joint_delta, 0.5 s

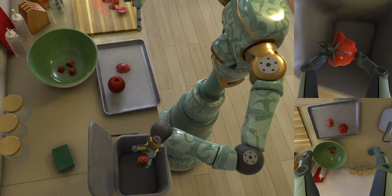R joints 108 23 -73 81 104 -115 -26, 395 -58 484, 0 0 -100, 0 100 0, 83, tips 0 -50 96, 0 49 97. L joints 67 66 -80 102 -123 78 -53, 410 323 200, 25 24 -94, -3 -97 -26, 28, tips 0 20 97, 0 -18 97. Torso joints 606. Camera 523 501 1115, -16 -40 -90, -98 17 10

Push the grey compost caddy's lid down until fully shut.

L500500500500500500500535t500517500i500482500
